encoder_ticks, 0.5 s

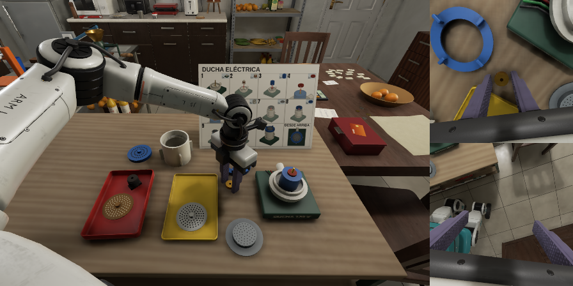R joints 7 137 24 105 -35 101 -152, 301 -322 403, 0 0 -100, 0 -100 0, 128. L joints 98 31 -117 88 -82 68 30, 504 169 15, 0 0 -100, -41 -91 0, 38. Torso joints 372. Base. Head 27 41. Camera 145 38 509, 67 34 -66, 45 -89 0
2133,3605,2317,3241,1645,3199,317,128,3161,2395,721,3047,1117,2819,2386,38,372,0,0,2048,2354,2514

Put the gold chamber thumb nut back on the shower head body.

2133,3605,2317,3241,1645,3199,317,128,3162,2395,722,3047,1119,2821,2392,0,372,0,0,2048,2354,2514
